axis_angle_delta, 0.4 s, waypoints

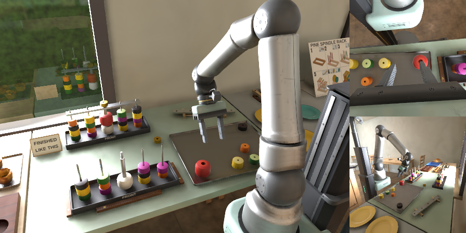R 54 -309 143, 1 50 -87, 100 0 1, 55. Base. Camera 467 358 718, -31 -79 -53, -93 36 1

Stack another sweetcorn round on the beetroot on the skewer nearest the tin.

position: -9.8 2.7 -6.7; rotation: 0.24 0.90 0.38 0.3
